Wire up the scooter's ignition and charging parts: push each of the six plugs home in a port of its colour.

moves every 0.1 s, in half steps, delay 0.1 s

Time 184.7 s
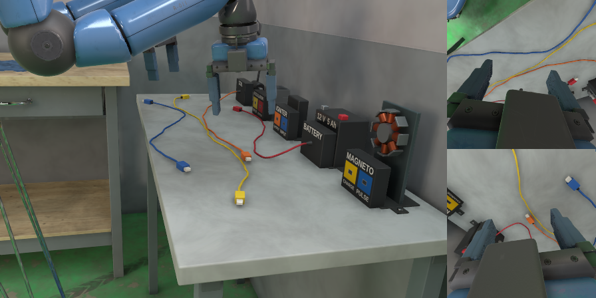C519 R510547445513599509402511518094e434515408 L459547539514599505541490591094e383513503

hold
B502502497
B508508488
B515516477
B522524467
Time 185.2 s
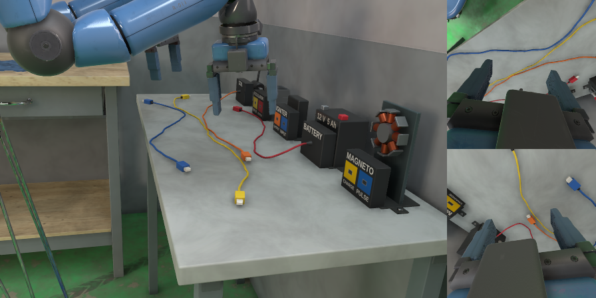C519 R510547444513599509403511520094e434515409 L462547539514599505543489590094e384513505

B528529460
B532533455
B533534453
B532533453
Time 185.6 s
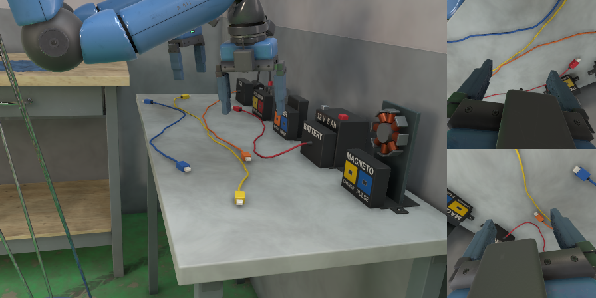C519 R515547445514599507406511532094e434515418 L479547546514599503554490584094e396513519

B529530457
B524525463
B518519471
B512512482
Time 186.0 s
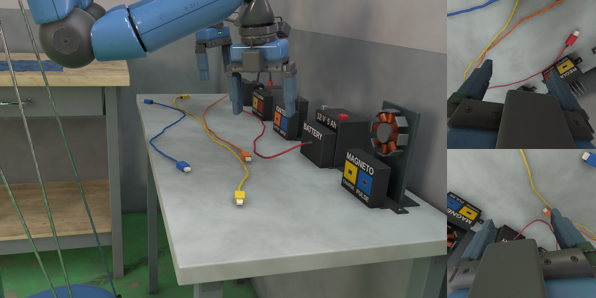C519 R520547444514599505411511545094e436515430 L498548549514599501565490575094e414513535

B505505493
hold
hold
hold
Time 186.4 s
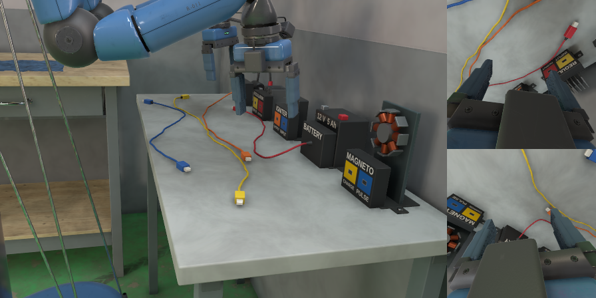C519 R520547443514599505412511546094e436515431 L499548549514599501566490575094e416513536

hold
hold
hold
hold
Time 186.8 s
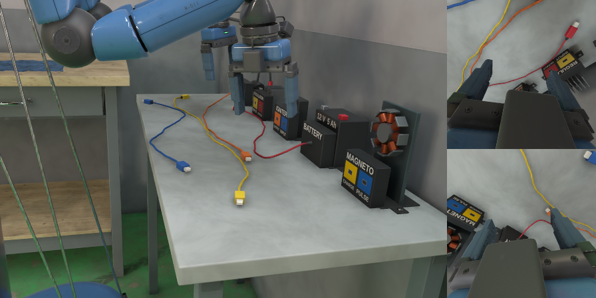C519 R520547443515599505412511546094e436515430 L499547548514599501566490575094e415513536

hold
hold
R497502494497498500460 L499504507501500501460
R495508490494494503460 L502512518500502503460
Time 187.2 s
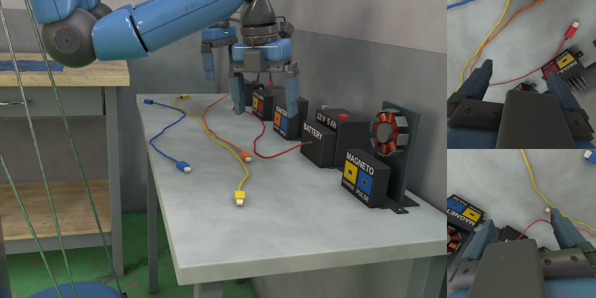C519 R520547443515599505412511546094e436515431 L499547549514599501566490575094e416513536

R491516483490490505460 L506522532500504506460
R486524477485488505500 L509532546503506508500
R482530470480482507460 L518540560503508511500
R478534461478478509460 L529544569505510513460
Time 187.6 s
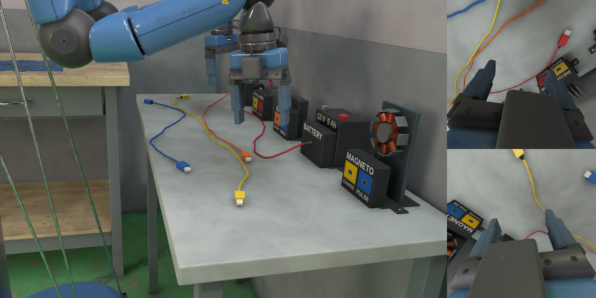C519 R517552439511599496408512537070e435515430 L501554557509600502569493572077e418512538

R478536459476478511467 L534546572505508513460
R478536459475480512500 L540542569503508511500
R477536460477480514500 L540534561503508508500
R477536463478478515500 L533526547503506506500
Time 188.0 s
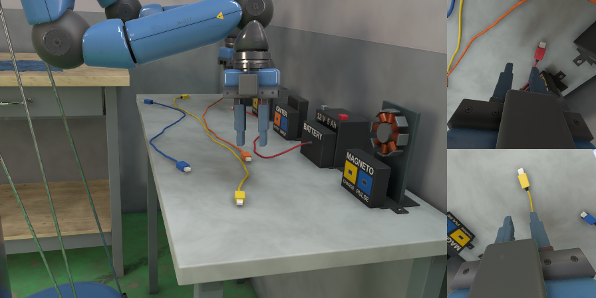C519 R513560430505598480402509519029e432516430 L508563573499600503574498567030e431506545

R480530466481482512500 L524516530502502504500
R485522472483486509500 L514508518501502501500
R488516481489490506500 L506502508501502501500
R494508489493494505500
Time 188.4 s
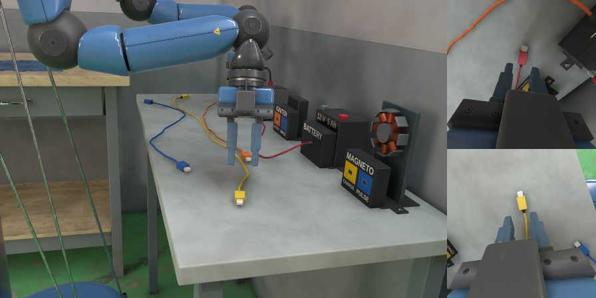C519 R509566423500594467400502505029e430516430 L513567579496600504576500565030e440500550

R497504494
L500502500
R500500500500500500500
hold
